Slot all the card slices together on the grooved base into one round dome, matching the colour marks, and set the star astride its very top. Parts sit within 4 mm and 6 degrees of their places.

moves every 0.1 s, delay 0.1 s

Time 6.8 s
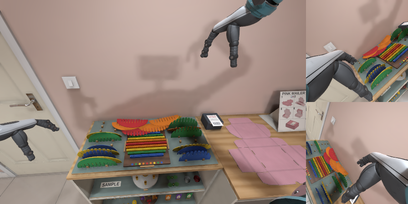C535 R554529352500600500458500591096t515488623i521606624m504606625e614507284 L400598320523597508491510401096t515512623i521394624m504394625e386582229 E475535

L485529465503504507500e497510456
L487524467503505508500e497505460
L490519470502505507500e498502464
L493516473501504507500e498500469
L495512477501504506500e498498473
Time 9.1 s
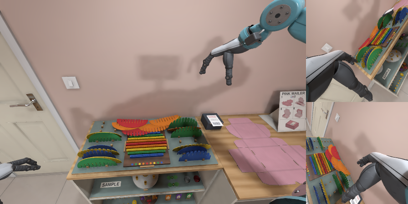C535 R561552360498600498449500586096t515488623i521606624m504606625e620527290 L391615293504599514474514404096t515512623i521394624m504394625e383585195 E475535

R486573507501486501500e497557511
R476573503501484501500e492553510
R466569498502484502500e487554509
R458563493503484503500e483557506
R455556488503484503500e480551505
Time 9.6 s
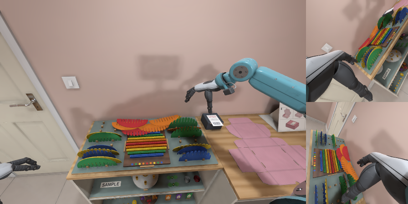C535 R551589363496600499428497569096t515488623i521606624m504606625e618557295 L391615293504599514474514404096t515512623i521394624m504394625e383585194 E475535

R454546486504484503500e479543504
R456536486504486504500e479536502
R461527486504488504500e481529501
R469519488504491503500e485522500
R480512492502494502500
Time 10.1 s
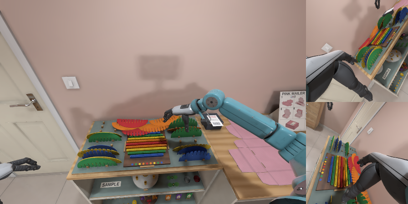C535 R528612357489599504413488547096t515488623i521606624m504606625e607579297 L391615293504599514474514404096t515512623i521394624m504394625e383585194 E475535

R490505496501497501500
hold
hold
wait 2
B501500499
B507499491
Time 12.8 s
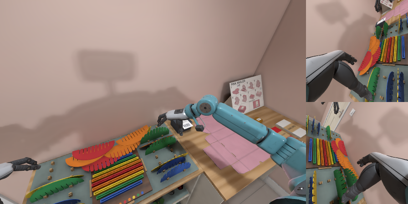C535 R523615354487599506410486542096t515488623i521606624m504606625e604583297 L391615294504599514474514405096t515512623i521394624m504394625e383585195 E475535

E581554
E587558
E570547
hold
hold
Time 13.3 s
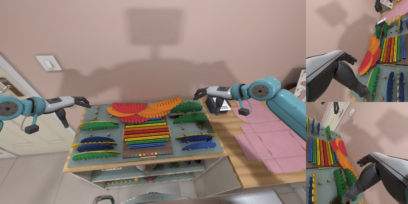C550 R567610341490599510432486572096t515488623i521606624m504606625e622578257 L423610332509599511441514421096t515512623i521394624m504394625e379580243 E496550

hold
hold
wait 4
R500499500
Re501503501 L500499500e499503501
Re502505502 Le498505502
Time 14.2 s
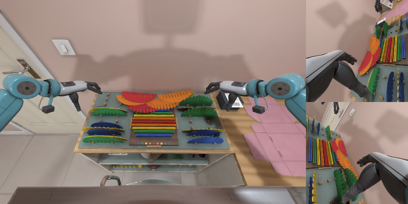C552 R574609337491599511437486576096t515488623i521606624m504606625e624577250 L429609337509599511436514425096t515512623i521394624m504394625e381579251 E500552

Re503506502 Le497506503
Re503507503 Le497507503
Re503509504 Le497509504
R500499500e503509504 Le497510505
Re504510505 L500499500e496511505
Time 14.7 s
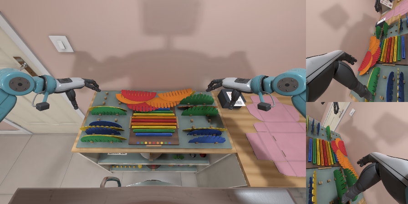C552 R574603335491599511437486576096t515488623i521606624m504606625e625574250 L429603336509599511436514425096t515512623i521394624m504394625e379577251 E500552

Re504512505 Le496511506
Re504513506 Le496512507
Re504512506 Le496513507
Re504513507 Le496513507
Re503513507 Le497513508
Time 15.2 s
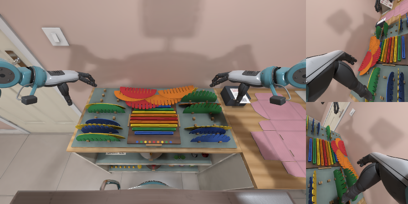C552 R574592333491599511437486576096t515488623i521606624m504606625e627570250 L429592334509599511436514425096t515512623i521394624m504394625e377573252 E500552

Re503513507 Le497513508
Re503513507 Le497513508
Re503513508 Le497513508
Re503513508 Le497513509
Re502513509 Le497513509
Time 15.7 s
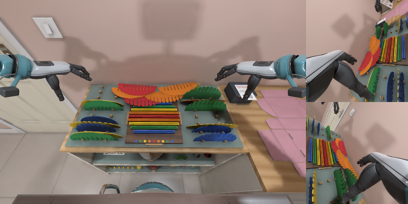C552 R574581330491599511437486576096t515488623i521606624m504606625e629566251 L429581330509599511436514424096t515512623i521394624m504394625e375568253 E500552

Re502513509 L500500500e498513510
R500500500e502513509 L500500500e498513510
R500501500e501511508 Le498511509
Re501509506 L500501500e499508507
Re501507505 Le499507505
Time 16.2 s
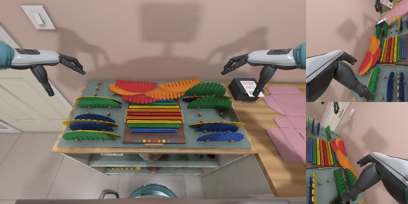C552 R574570326491599511437486576096t515488623i521606624m504606625e630561252 L429570326509599511436514424096t515512623i521394624m504394625e374564254 E500552

hold
Re500505503 Le500504504
R500501500
hold
hold
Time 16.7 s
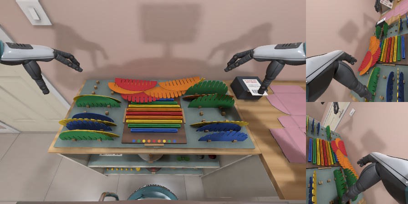C552 R574566324491599511437486576096t515488623i521606624m504606625e630560252 L429566325509599511436514425096t515512623i521394624m504394625e374562254 E500552

hold
hold
hold
B500505500
B502516500
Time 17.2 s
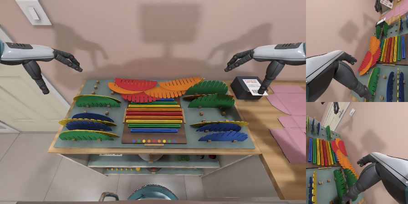C552 R574566324491599511437486576096t515488623i521606624m504606625e630560252 L429566325509599511436514425096t515512623i521394624m504394625e374562254 E500552

B505530500
B508543500
B509552500
B510557500
B510558500
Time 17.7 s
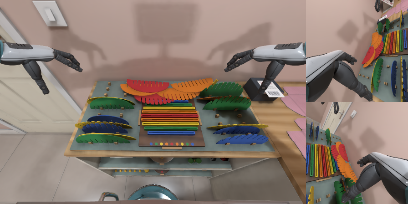C552 R574566324491599511437486576096t515488623i521606624m504606625e633560251 L429566325509599511436514424096t515512623i521394624m504394625e377562254 E500552

B510555500
B508548500
B506537500
B504525500
B502511500
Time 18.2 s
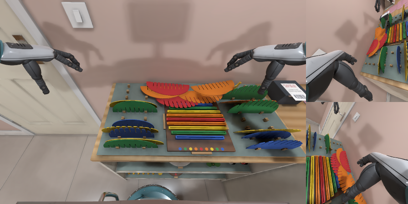C552 R574566324491599511437486576096t515488623i521606624m504606625e632560252 L429567325510599511436514425096t515512623i521394624m504394625e376562254 E500552

hold
hold
L501500500
hold
hold
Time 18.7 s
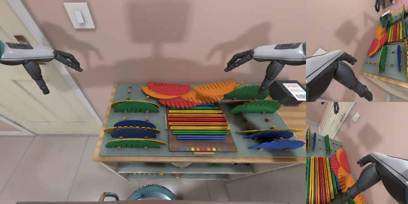C552 R574566324491599511437486576096t515488623i521606624m504606625e630560252 L429566325509599511436514424096t515512623i521394624m504394625e374562254 E500552

hold
R492507509501497499500t500501501i500499501m500498500 L512504504t500499500i500501500m500502500
R483515519503493498500t500507501i500493501m500493500 L525509510t500493501i500507501m500507500
R476521528504490497500t500511501i500488501m500488500 L536514515t500489501i500512501m500512500
R472524532505489497500t500514501i500486501m500488500 L543516517t500486501i500514501m500512500
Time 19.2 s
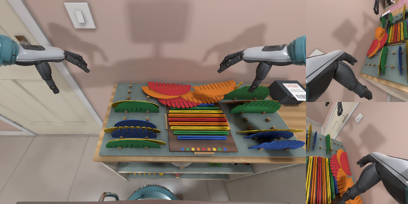C552 R570571329492599513431485571095t515492624i521601625m504602625e627563256 L436569328509599510436514424095t515508624i521399625m504398625e377564258 E500552

R470526533505488497500t500513500i500488500m500488500 L545516517t500487500i500512500m500512500
R470527534505488496500t500512500i500489500m500488500 L544516516t500488500i500511500m500512500
R470526534506488496500t500513500i500489500m500488500 L536513513t500487500i500511500m500512500
R470526533506488497500t500507500i500489500m500488500 L526509510t500486500i500512500m500512500
R470526533506488497500t500505500i500495500m500495500 L514505505t500488500i500512500m500512500
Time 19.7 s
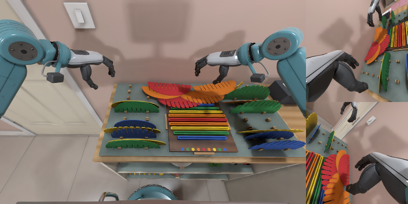C552 R554584347495598520416485553056t515511624i521582626m504583625e613572272 L457577335509599510436514424057t515489624i521418626m504417625e390572273 E500552

R470526534506488496500t500503500i500496500m500495500 Lt500490500i500512500m500512500
R470526534506488496500t500503500 Lt500491500i500513500m500512500
R470526534506488497500t500499500i500499500m500499500 Lt500491500i500506500m500511500
R470527534505488497500t500505500i500496500m500498500 Lt500492500i500506500m500505500
R471527533505489497500t500502500i500499500m500499500 Lt500496500m500504500
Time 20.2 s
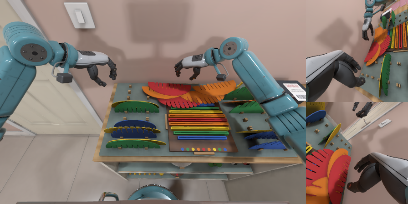C552 R538598366496596528406487531047t515515624i521577626m504577625e596575285 L460578336509599511436514424025t515474625i521434626m504434625e393573276 E500552

R472527532505489497500t500504500i500497500m500498500 Lt500500499m500501500
R475528529505490497500t500501500i500502500m499500500 L500500500t500496499i500504499m500503499
R484528519504494498500m500501500 Lt500499500i500500499m500501500
R493525509502497499500t500499500m500501500
R499515503 Li500498500
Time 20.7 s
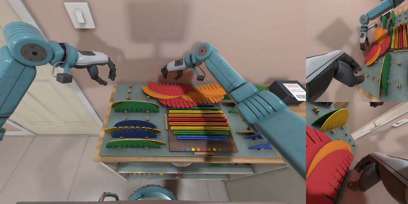C552 R526613379495594534401490514043t515518624i521576626m504576625e575571295 L460578336509599511436514424017t515469624i521438625m504437625e393573275 E500552

R500505501
hold
R500500500
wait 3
R500505500
R500510500501500500500
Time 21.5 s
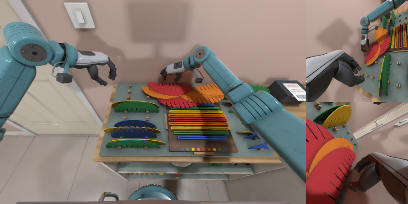C552 R526616380495594534401490514044t515517624i521577626m504577625e573571296 L460578336509599511436514425019t515470624i521436625m504437625e393573276 E500552

R500512499
R500510499
R500508500
R500506501
R500505501500500498500
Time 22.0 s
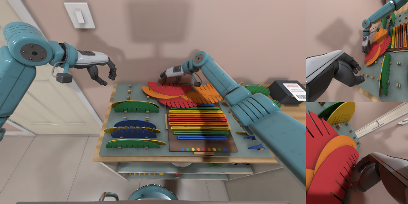C552 R526621380495594535401490513045t515517624i521577626m504577625e572573295 L460578336509599511436514425019t515470624i521436625m504437625e393573276 E500552

R499504501500500496500
R499504501500500496500
R499504502500500497500
R500503501
R500502500500500499500
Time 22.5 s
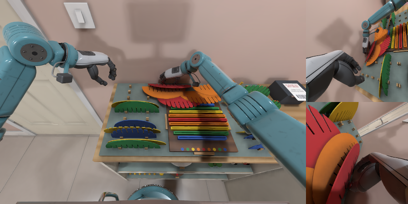C552 R525623381500594535401495513044t515517624i521577626m504577625e570572296 L460578336509599511436514425019t515470624i521436625m504437625e393573276 E500552

hold
Rt501500500
hold
L500498500t500499500i500501500m500501500
L499486499t500496499
